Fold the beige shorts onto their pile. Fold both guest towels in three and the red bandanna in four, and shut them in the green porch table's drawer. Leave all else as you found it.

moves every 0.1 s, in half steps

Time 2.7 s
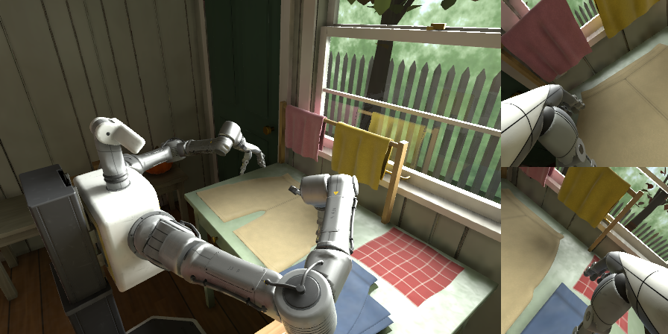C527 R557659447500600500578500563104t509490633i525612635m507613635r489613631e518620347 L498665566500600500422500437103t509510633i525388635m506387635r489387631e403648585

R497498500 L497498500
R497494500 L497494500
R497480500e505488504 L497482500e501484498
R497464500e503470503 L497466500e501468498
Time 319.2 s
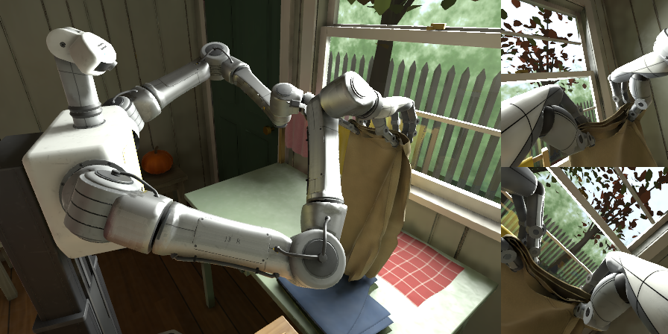C527 R589573431548587507577454545001t516532634i524548634m506550635r489552631e521603360 L573575455562566458423561481001t516463635i526446636m507445637r489449632e465541537

R497464497495500496500t505539482 L496472502495500496500t506455477
R498466496495502496500t505539482 L497474500495500496500t506455477
R500470497495502496500t505539482 L497478503495500496500t506455476
R500476497495500496500t505539482e506478499 L497480503495500496500t506455476
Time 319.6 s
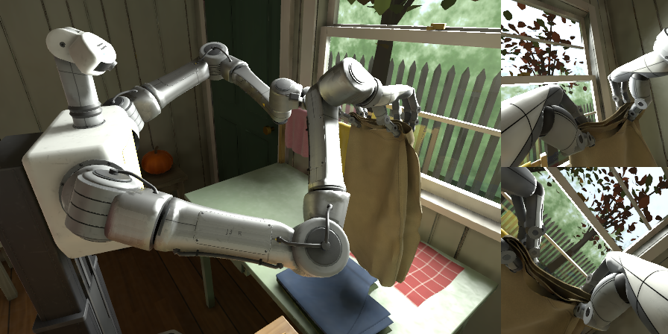C527 R589567431550586504576454547001t516532634i524548634m506550635r489552631e522598361 L573570455564563455424562479001t516462635i526446636m507445637r489449632e464541538

R500484497t505539482e504484495 Lt506455477
Rt505539482 Lt506455477
Rt505539482 Lt506455477
Rt505539482 Lt506455476
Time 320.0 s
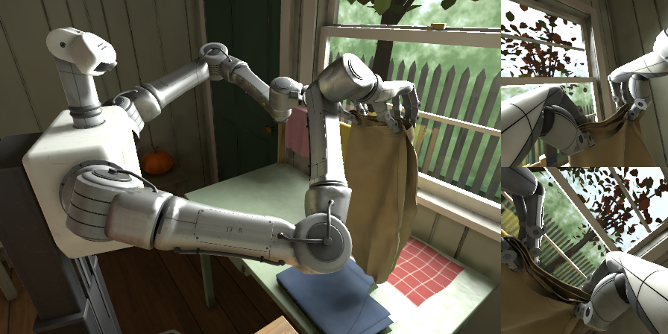C527 R589565431551586503575454548001t516532634i524548634m506550635r489552631e523596361 L573568455564561455425563479001t516462635i526446636m507445637r489449632e464541539

Rt505539482 Lt506455476
Rt505539482 Lt506455477
Rt505539482 Lt506455477
Rt505539482 Lt506455477
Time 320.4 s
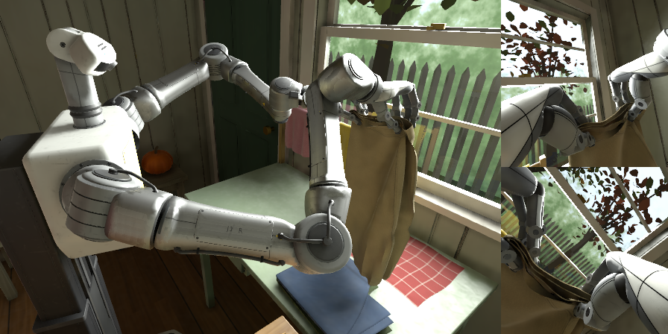C527 R589565431551586503575454548001t516532634i524548634m506550635r489552631e523596361 L573568455564561454425563479001t516462635i526446636m507445637r489449632e464541539

Rt505539482 Lt506455476
Rt505539482 Lt506455476
Rt505539482 Lt506455477
Rt505539482 Lt506455477
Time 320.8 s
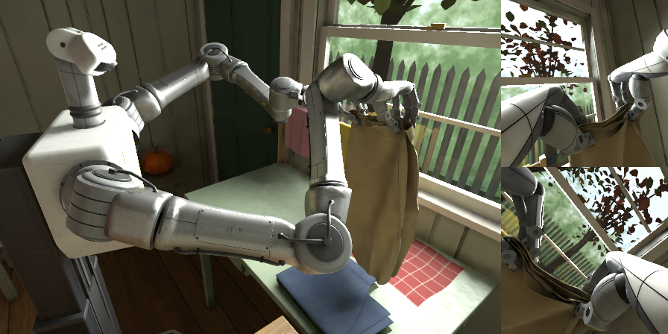C527 R589565431551586503575454548001t516532634i524548634m506550635r489552631e523596361 L573568455564561454425563479001t516462635i526446636m507445637r489449632e464541539

Rt505539482 Lt506455477
Rt505539482 Lt506455476
Rt505539482 Lt506455476
Rt505539482 Lt506455477
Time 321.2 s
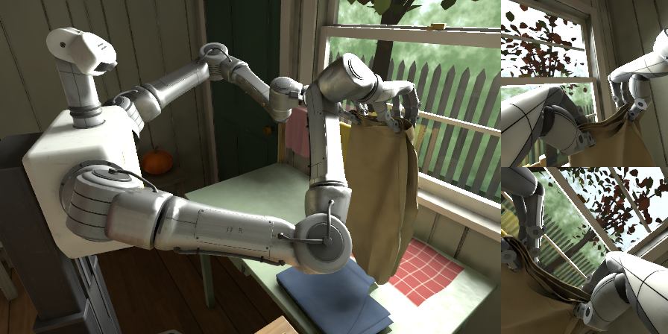C527 R589565431551586503575454548001t516532634i524548634m506550635r489552631e523596361 L573568455564561454425563479001t516462635i526446636m507445637r489449632e464541539

Rt505539482 Lt506455477
Rt505539482 Lt506455477
Rt505539482 Lt506455476
Rt505539482 Lt506455476
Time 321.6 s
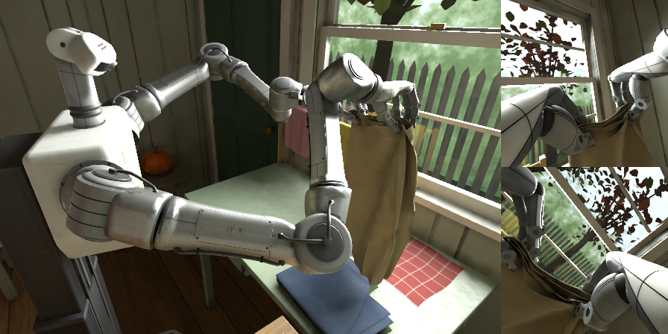C527 R589565431551586503575454548001t516532634i524548634m506550635r489552631e523596361 L573568455564561454425563479001t516462635i526446636m507445637r489449632e464541539

Rt505539482 Lt506455477
Rt505539482 Lt506455477
Rt505539482 Lt506455477
Rt505539482 Lt506455477
